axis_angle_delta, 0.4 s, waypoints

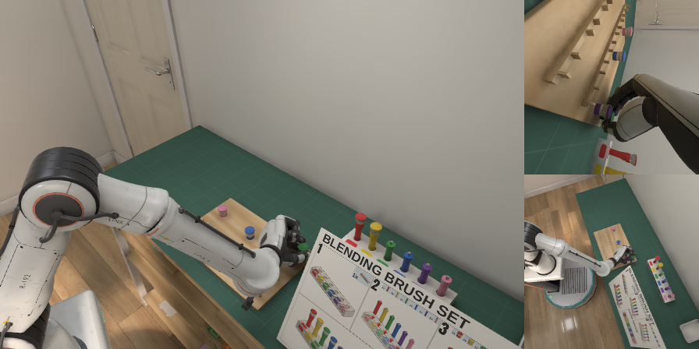R 725 -9 37, 81 -7 -59, 8 100 0, 21, tips 21 47 176, 33 88 177, 9 90 177, -14 57 86, -30 57 77. Camera 307 -573 856, 37 69 -62, 86 -50 -4

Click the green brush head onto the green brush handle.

position: 0.0 -0.1 1.6; rotation: -0.01 0.12 -0.99 0.5; gripper: 0.6; thumb: 0.2 2.4 -0.8; index: -0.2 -1.2 -0.4; middle: 0.0 -1.3 -0.5; ring: -0.1 0.2 -0.6; little: 0.0 0.1 -0.4
